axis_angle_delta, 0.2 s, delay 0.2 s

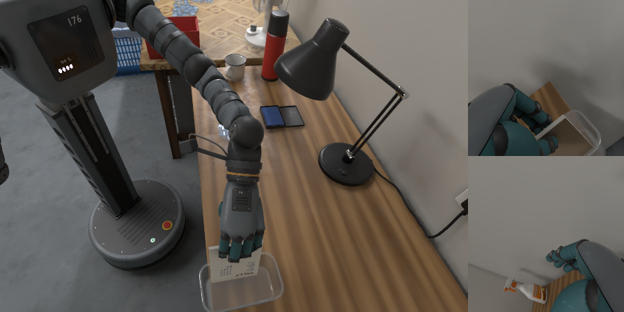R 389 -323 334, 70 71 8, 71 -68 -17, 96, tips 15 -12 123, 21 106 124, 4 106 125, -13 107 122, -28 104 102. L 593 -85 150, 5 -23 -97, -59 78 -22, 0, tips 16 -41 123, 21 -57 126, 5 -55 124, -13 -53 122, -28 -53 109. Camera 703 -243 652, -35 54 -76, 81 59 4

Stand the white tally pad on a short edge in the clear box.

right position: 0.0 0.0 0.0; rotation: -0.65 -0.76 -0.05 0.1
left position: -0.7 0.6 -1.0; rotation: 0.48 0.20 0.85 2.7; gripper: 0.0; thumb: -0.2 -3.2 -1.7; index: -0.2 3.1 -1.7; middle: 0.0 0.9 -0.5; ring: 0.1 0.6 -0.3; little: 0.0 0.0 0.0
